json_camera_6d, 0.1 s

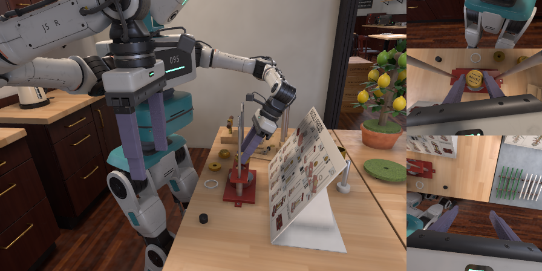R -97 40 470, 6 91 40, -21 41 -89, 96. L 138 72 906, -45 81 38, 4 -41 91, 53. Base. Camera 571, -6 -91 -41
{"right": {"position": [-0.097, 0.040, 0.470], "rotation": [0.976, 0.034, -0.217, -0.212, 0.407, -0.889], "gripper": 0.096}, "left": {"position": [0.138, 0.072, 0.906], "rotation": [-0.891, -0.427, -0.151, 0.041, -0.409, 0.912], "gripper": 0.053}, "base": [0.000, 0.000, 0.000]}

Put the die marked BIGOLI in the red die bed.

{"right": {"position": [-0.097, 0.039, 0.470], "rotation": [0.975, 0.033, -0.218, -0.212, 0.407, -0.889], "gripper": 0.096}, "left": {"position": [0.134, 0.078, 0.909], "rotation": [-0.892, -0.426, -0.154, 0.037, -0.407, 0.913], "gripper": 0.040}, "base": [0.000, 0.000, 0.000]}
